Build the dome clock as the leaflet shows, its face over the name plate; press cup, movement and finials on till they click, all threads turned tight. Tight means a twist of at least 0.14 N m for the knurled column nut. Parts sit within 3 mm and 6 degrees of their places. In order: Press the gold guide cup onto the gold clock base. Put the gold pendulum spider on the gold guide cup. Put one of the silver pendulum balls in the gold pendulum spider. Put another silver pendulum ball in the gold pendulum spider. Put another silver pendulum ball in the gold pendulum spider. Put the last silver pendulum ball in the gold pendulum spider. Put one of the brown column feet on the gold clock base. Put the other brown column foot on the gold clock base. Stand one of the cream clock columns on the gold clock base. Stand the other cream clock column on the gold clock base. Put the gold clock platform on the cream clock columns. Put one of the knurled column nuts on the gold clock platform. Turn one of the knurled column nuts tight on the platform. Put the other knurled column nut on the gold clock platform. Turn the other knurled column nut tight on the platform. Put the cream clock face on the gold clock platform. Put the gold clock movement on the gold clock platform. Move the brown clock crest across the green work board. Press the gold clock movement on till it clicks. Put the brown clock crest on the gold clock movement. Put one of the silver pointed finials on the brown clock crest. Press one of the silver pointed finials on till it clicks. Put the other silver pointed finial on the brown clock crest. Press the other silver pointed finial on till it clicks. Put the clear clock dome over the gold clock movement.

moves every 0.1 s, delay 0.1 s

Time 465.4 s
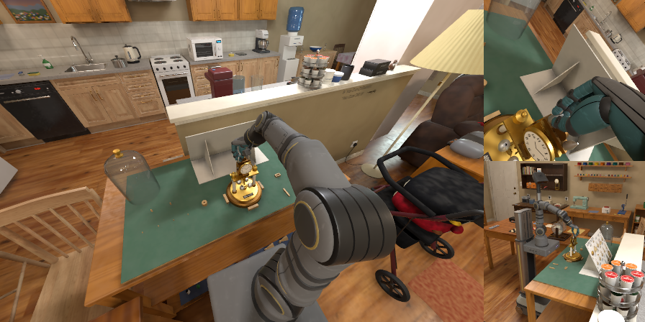C543 R498606368498600501430498572001t513533604i520546605m505546605e531549275

hold
hold
R499509501
R500505501
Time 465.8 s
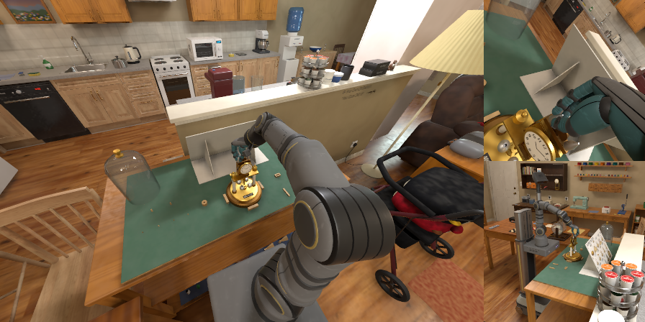C543 R498607368498600501430498572002t513532604i520546605m505546605e530549275

R500504501
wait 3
R499502501
R499501501t501507498i499497499m500497499
R499500501t501504499i499500499m500499499
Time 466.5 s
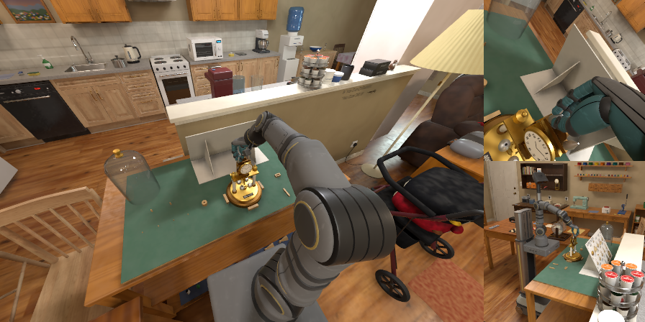C543 R498606368498600500430498572002t513532604i520546605m505546605e531549275

Rt500497500i500504500m500504500
Rt500493500i501508500m500507500
Rt500493500i500508500m500508500
Rt500494500m500505500
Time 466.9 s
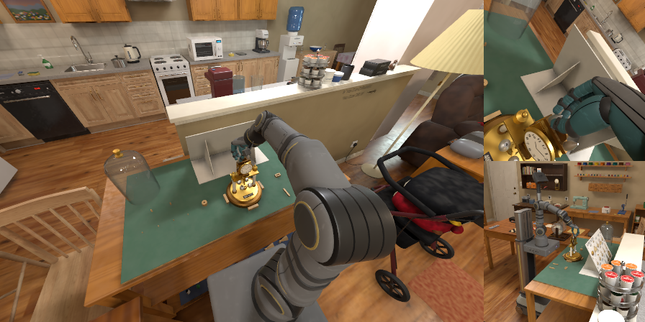C543 R498606368498600500430499571008t513529604i520550605m505550605e531549275

Rt500497500i499502500
Rt500499500
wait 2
R500499501
R500494501
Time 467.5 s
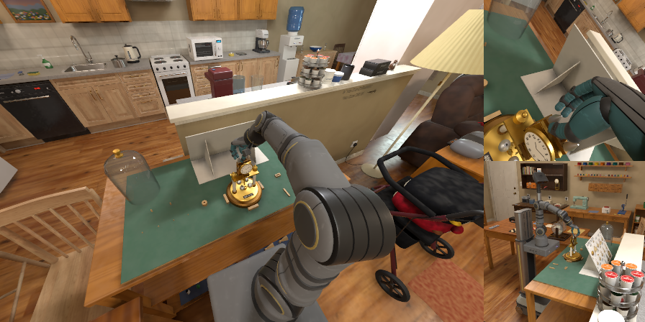C543 R498606368498600500430499571018t513524604i520554605m505554605e531549274

R501488501
R501479500
R501473500
R500472500
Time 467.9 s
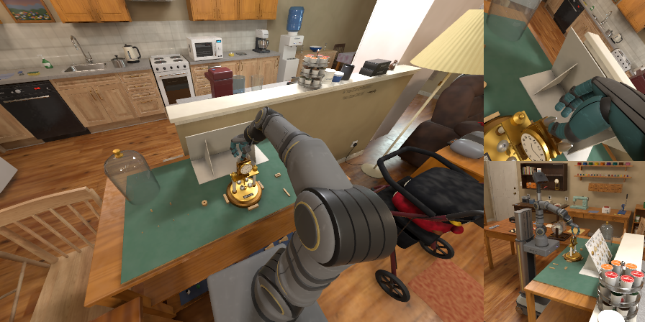C543 R498603368498600500430499571018t513524604i520554605m505554605e531549274

R500476501
R500485501
hold
hold
